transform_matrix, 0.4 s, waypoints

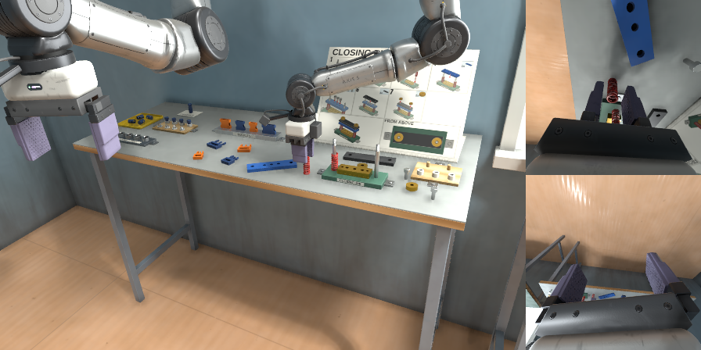R 546 -257 1118, 0 0 -100, 0 -100 0, 94. L 21 -3 856, 0 0 -100, -94 34 0, 31. Base. Camera 968 80 1304, -87 -18 -47, -16 98 -8
right matrix: 1.000 0.000 0.000 0.546 0.000 -1.000 -0.001 -0.257 0.000 0.001 -1.000 1.118; gripper: 0.094
left matrix: -0.344 -0.939 -0.002 0.021 -0.939 0.344 -0.001 -0.003 0.002 0.001 -1.000 0.856; gripper: 0.031
base: 0.000 0.000 0.000

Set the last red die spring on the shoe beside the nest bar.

right matrix: 1.000 0.000 0.000 0.547 0.000 -1.000 0.000 -0.257 0.000 0.000 -1.000 1.118
left matrix: -0.344 -0.939 -0.002 0.021 -0.939 0.344 -0.002 -0.003 0.003 0.001 -1.000 0.850; gripper: 0.000
